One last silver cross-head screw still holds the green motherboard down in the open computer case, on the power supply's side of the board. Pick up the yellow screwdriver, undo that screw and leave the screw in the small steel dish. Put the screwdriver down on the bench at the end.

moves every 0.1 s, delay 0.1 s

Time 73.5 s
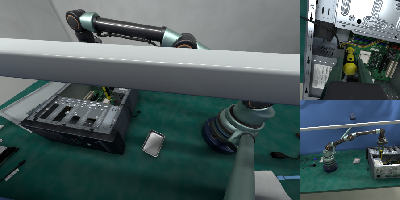C547 R449574340495600501407495536025

R499500500497558501500
R500500500497557500500
R500500499497557500500
R500500500497558500500
R501500500497558500500
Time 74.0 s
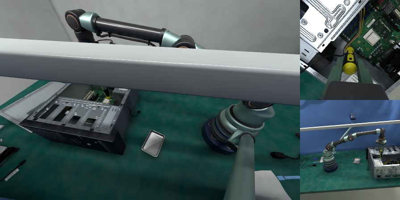C547 R449574340496600501474498597025

R501501500497557500500
R500500500497557501500
R500500499497558501500
R500500499497558501500
R500500500497558501500
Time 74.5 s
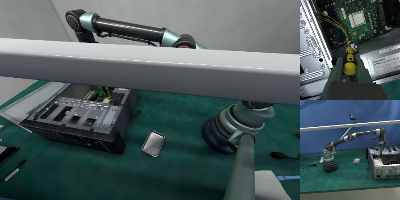C547 R449574340496600501571502570025

R500500500497557501500
R500500500497557501500
R500500499497557501500
R500500499497558501500
R500500499497558501500
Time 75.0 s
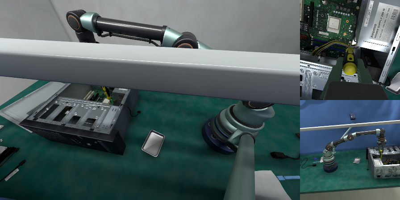C547 R449574340495600501596505474025

R500500499497558501500
R500500499497557501500
R500500499497557500500
R500500499497557500500
R500501500497554500500
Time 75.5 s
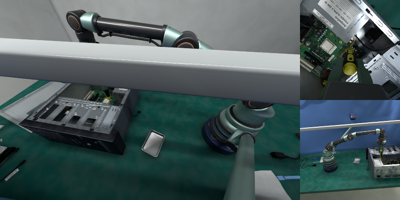C547 R449574340495600501526502403025

R500502500498535500500
R500503500
R500503499
R500502499
hold
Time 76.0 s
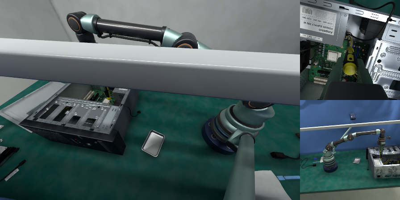C547 R449575340496600501495501400025

hold
R500502499500477500500
R500502500501454500500
R500502500502443500500
R500502500502442500500
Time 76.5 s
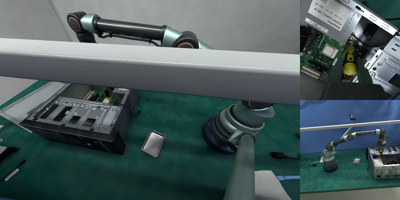C547 R449575340495600501546503411025

R499502500502442500500
R499502500502441500500
R499502500502441500500
R499503500502441500500
R499503500502442500500
